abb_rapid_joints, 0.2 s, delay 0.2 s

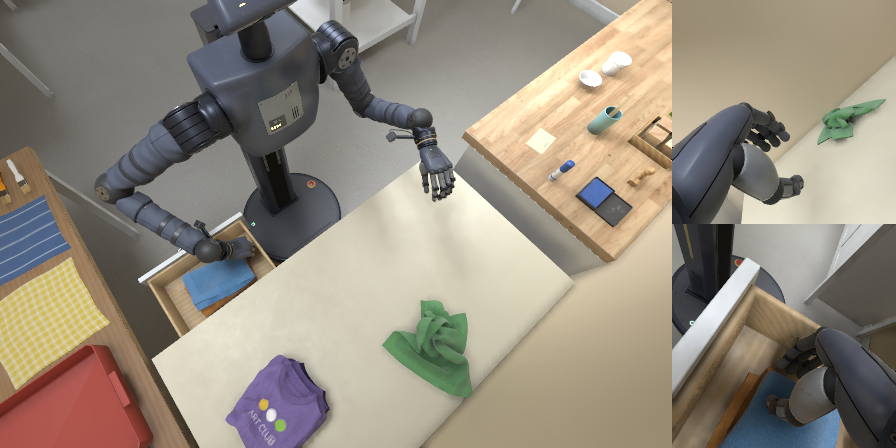R joints -40 51 3 120 66 -70 -70, 197 -328 715, -12 -23 -96, 6 97 -24, 36, tips 15 21 124, 21 72 126, 4 72 126, -13 73 122, -28 75 109. L joints -1 24 10 127 -129 52 163, 521 235 986, 57 -27 -77, -70 33 -64, 46, tips 15 -16 124, 21 -77 125, 4 -78 125, -12 -78 122, -28 -80 109. Torso joints 701. Base. Camera 683 -291 1839, -29 26 -92, 63 77 2
T_ROB_R: MoveAbsJ [-39.8,51.0,3.2,120.0,65.8,-69.8,-69.9], vmax, fine, tool0;
T_ROB_R: g_MoveTo 35.7;
T_ROB_R: Set_thumb [15.2,21.4,124.0];
T_ROB_R: Set_index [20.9,72.1,125.6];
T_ROB_R: Set_middle [4.0,72.1,125.5];
T_ROB_R: Set_ring [-12.8,72.8,121.8];
T_ROB_R: Set_little [-27.6,74.7,108.9];
T_ROB_L: MoveAbsJ [-1.2,24.0,10.4,126.9,-128.5,52.2,162.5], vmax, fine, tool0;
T_ROB_L: g_MoveTo 46.0;
T_ROB_L: Set_thumb [15.0,-16.5,124.4];
T_ROB_L: Set_index [20.7,-77.1,125.1];
T_ROB_L: Set_middle [3.6,-77.9,124.9];
T_ROB_L: Set_ring [-12.3,-77.9,121.7];
T_ROB_L: Set_little [-27.5,-80.1,108.9];
Set_torso [701.0];
Set_base [0.0,0.0,0.0];

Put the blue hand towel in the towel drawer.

T_ROB_R: MoveAbsJ [-39.5,50.8,2.7,119.3,65.7,-69.6,-70.3], vmax, fine, tool0;
T_ROB_R: g_MoveTo 34.9;
T_ROB_R: Set_thumb [15.3,21.1,124.1];
T_ROB_R: Set_index [20.9,70.1,125.6];
T_ROB_R: Set_middle [4.0,71.1,125.5];
T_ROB_R: Set_ring [-12.8,71.8,121.8];
T_ROB_R: Set_little [-27.6,73.7,108.9];
T_ROB_L: g_MoveTo 45.9;
T_ROB_L: Set_thumb [14.8,-16.6,124.4];
T_ROB_L: Set_index [20.9,-77.1,124.8];
T_ROB_L: Set_middle [3.6,-77.3,125.2];
T_ROB_L: Set_ring [-12.1,-77.1,121.5];
T_ROB_L: Set_little [-27.5,-80.2,108.9];
Set_base [0.2,0.0,0.0];
